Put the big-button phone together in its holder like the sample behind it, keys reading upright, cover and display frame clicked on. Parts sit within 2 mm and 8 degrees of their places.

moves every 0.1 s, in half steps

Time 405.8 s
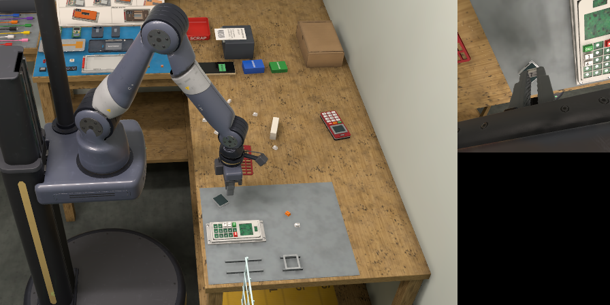C544 R515837557500600501514501401013e472707568

R470520393498504501500
R476524414498504501500
R484522441
R492514464
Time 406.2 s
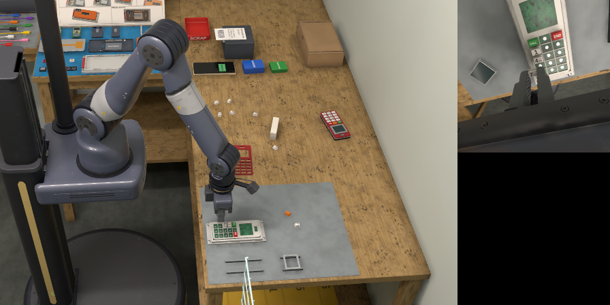C544 R510842538500600501511501401013e472710557

R497506484
hold
R500500500
hold
hold
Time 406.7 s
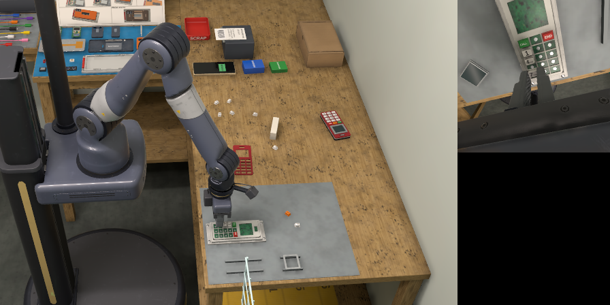C544 R509843536499600500511500401013e473711556

hold
hold
R499500503
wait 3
R500508500
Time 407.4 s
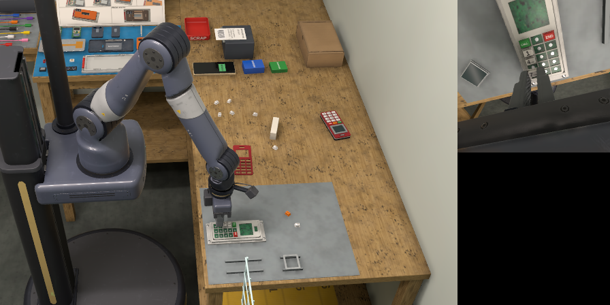C544 R509843537499600500511500401013e473711556

R501516502
R501516502
R500510500
R499506498
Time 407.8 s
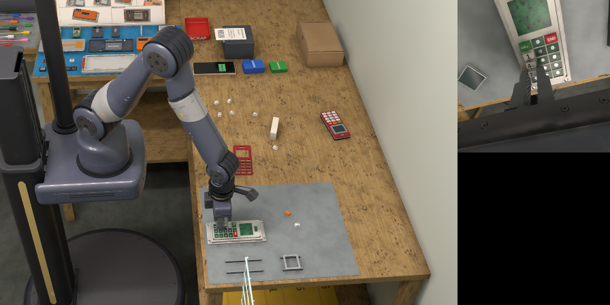C544 R510846537499600500511500401013e475713555

R499502498499500498505
R498502501
R498498501
R498492501
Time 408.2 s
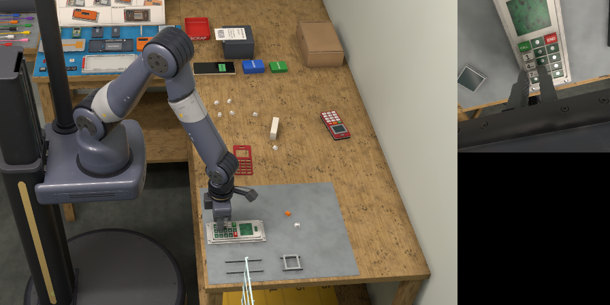C544 R510847537500600500511500401018e475713555

R499482503
R499468518500502500500
R502460539500506500504
R504466575500510500500
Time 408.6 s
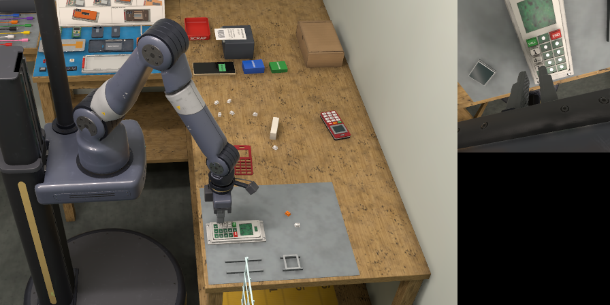C544 R510841541500600500509500400021e471709559

R505480606500512500503
R504490624501514502500
R505496630503514501503
R506500632502514499500
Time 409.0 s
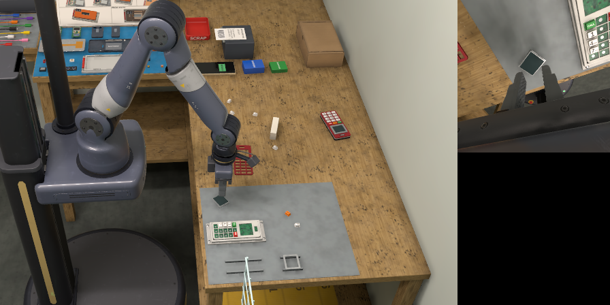C544 R511838566500600500500500400027e470706573

R505500630500516500503
R506500632500516500500
R507500629502516499500
R506500632502516499500
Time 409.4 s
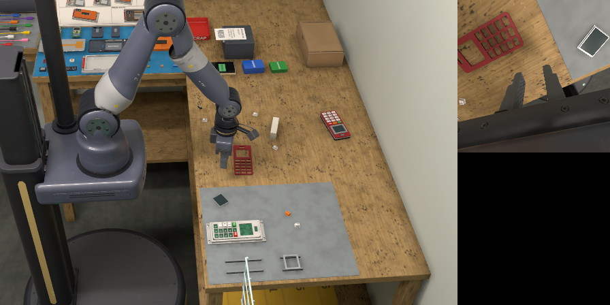C544 R513838594500600499488499401030e471706588

R507500629502514499500
R507500629503514501500
R508500631503516501500
R508502631502516499500
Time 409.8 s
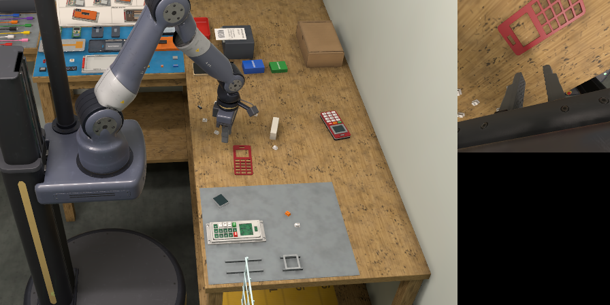C544 R514838623500600500477499403030e471709603

R507502629502514499500
R507502629502514499500
R508504631501516502500
R508512631501516502500
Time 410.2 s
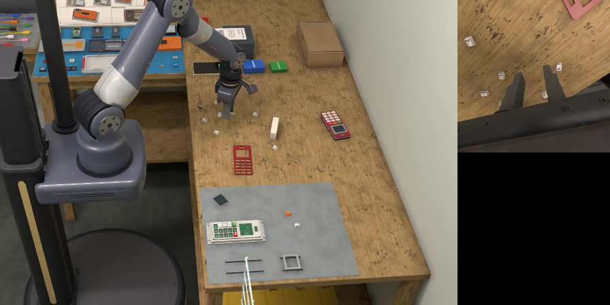C544 R516838651500600499466499406030e472716618

R506520627502514499500
R505528606502512499500
R505530586502510499500
R503524558502506499500
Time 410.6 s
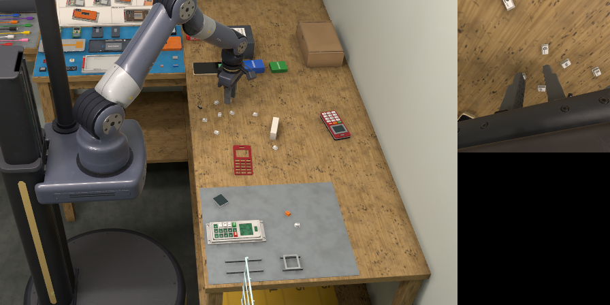C544 R517844675500600499457499410030e474727632

R503514534502504499500
R500506513
R499500503
hold
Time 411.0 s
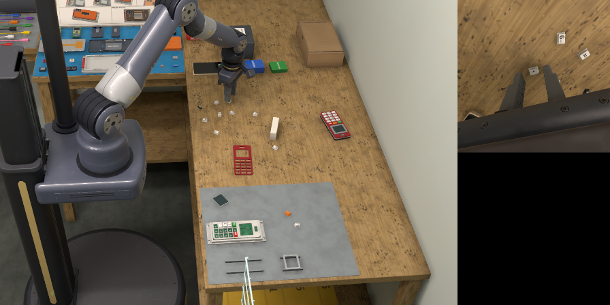C544 R517846680500600500455500411030e475730635

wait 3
R500498496
hold
hold
R498498496
hold
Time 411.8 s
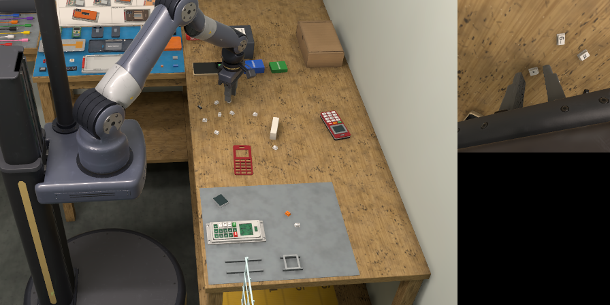C544 R518846679500600500455500411030e475730634

R497500499500500500490
R495508503
R489516505
R490518502
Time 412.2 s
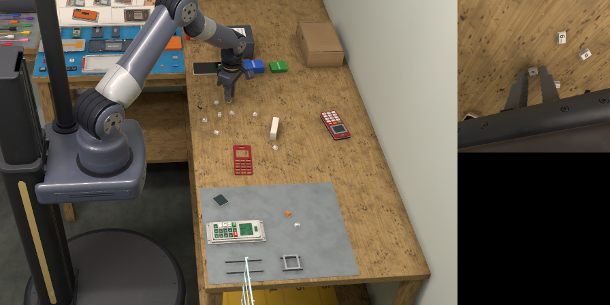C544 R517848680500600500455500411020e475731635

R496514500
R499508498
R499502498500500500489
hold
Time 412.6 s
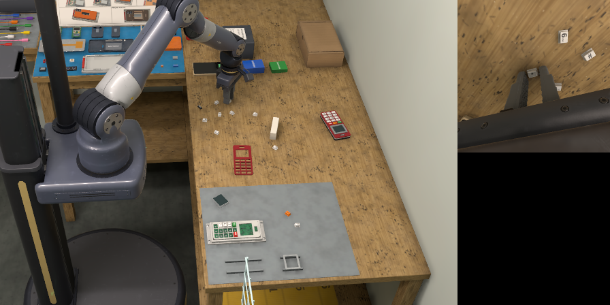C544 R516850680500600500455500411020e475732636

hold
hold
hold
R499492498
R498482496
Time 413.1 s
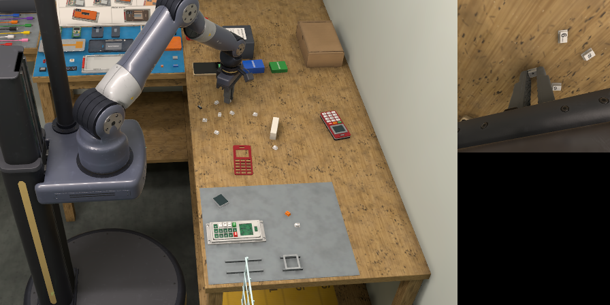C544 R516850680500600500455500411012e475732636

R498466481
R497454460500496500500
R495448423500492500500
R492450391500488500500
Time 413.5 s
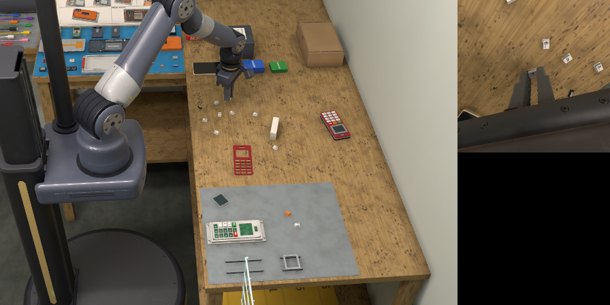C544 R516841672500600500458500409012e473723629

R490466373500486500500
R490486368500484500500
R489496366500484500500
R489496366498484501500
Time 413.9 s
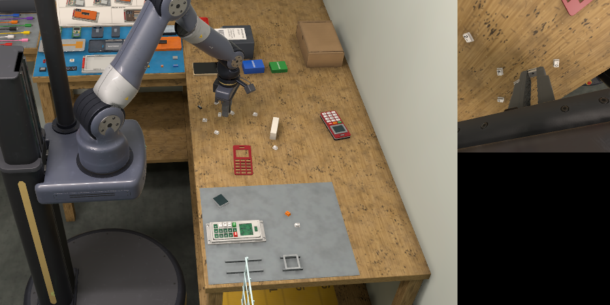C544 R514837643500600501469501405012e470712613

R490498368498486501500
R492498367500486500500
R491500365499484498500
R490500368497484499500
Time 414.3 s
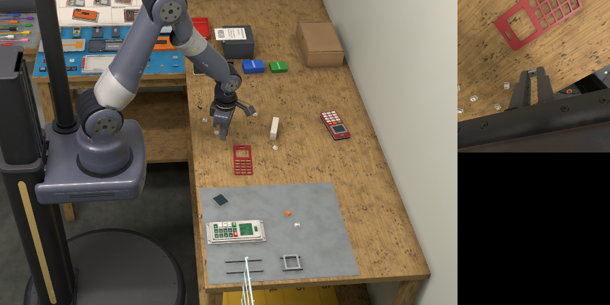C544 R512837615500600501480501402012e469707598

R492500367498486501500
R492498369500486500500
R492500367500484500500
R492500367497484499500
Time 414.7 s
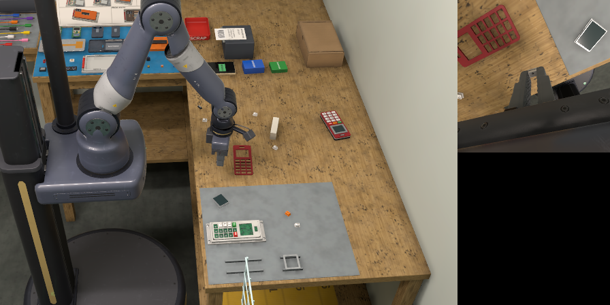C544 R510837586500600501491501400012e469704583

R492500369497486499500
R492502369498486501500
R493508366498484501500
R492512369497484499500
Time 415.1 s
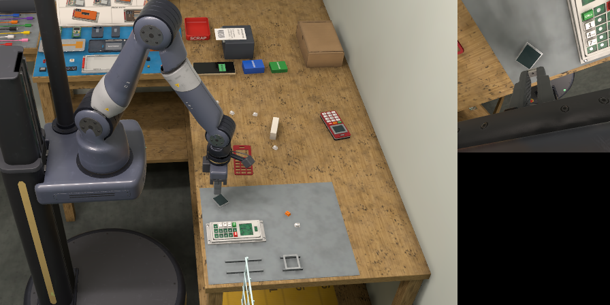C544 R508838558500600501503501400012e468705569

R493518389497488499500
R496524409498490501500
R499522436500492500500
R499516461
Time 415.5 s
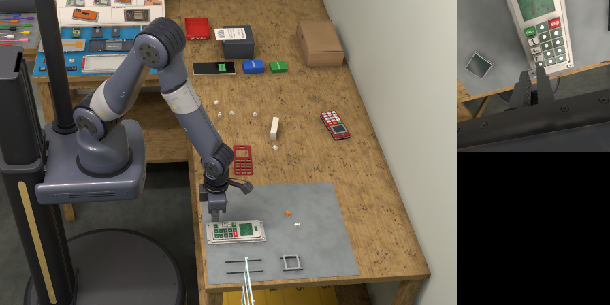C544 R506842538500600501510501401012e470709557

R499508483
hold
hold
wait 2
R501500502
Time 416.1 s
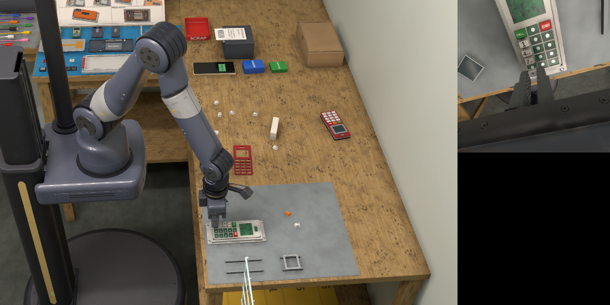C544 R506843536500600500511500401012e471710555

hold
R499500503
hold
hold
